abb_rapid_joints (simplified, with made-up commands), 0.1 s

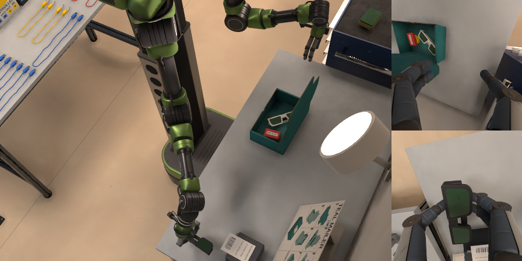R joints 51 10 72 -32 -55 -124, 348 -632 76, 0 0 -100, 8 100 0, 31, tips 0 -23 144, 12 25 146, -12 25 146. L joints 14 0 111 -20 -105 -110, 443 300 231, 0 -34 -94, 0 94 -34, 90, tips 0 54 146, 12 -53 146, -12 -53 147. Torso joints 807. Base. Camera 821 -954 1832, -34 37 -86, 85 51 -12
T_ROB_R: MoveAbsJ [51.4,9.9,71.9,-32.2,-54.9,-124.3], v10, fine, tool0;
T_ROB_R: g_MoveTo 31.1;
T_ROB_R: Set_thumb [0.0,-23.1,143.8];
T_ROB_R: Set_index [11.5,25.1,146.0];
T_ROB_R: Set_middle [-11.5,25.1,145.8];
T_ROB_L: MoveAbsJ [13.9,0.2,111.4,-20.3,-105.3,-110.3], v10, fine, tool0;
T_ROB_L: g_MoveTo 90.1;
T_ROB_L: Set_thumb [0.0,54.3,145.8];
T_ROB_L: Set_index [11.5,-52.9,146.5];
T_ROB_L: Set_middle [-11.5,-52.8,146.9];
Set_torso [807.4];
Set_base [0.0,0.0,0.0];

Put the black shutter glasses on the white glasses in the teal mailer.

T_ROB_R: MoveAbsJ [49.8,6.3,77.1,-31.4,-56.1,-125.9], v300, fine, tool0;
T_ROB_R: g_MoveTo 16.4;
T_ROB_R: Set_thumb [0.0,-6.8,138.6];
T_ROB_R: Set_index [11.5,9.9,142.1];
T_ROB_R: Set_middle [-11.5,10.9,142.1];
T_ROB_L: MoveAbsJ [13.9,0.1,111.4,-20.3,-105.3,-110.4], v10, fine, tool0;
T_ROB_L: g_MoveTo 90.6;
T_ROB_L: Set_thumb [0.0,54.6,145.8];
T_ROB_L: Set_index [11.5,-53.3,146.4];
T_ROB_L: Set_middle [-11.5,-53.6,146.8];
Set_base [0.0,-0.1,0.0];
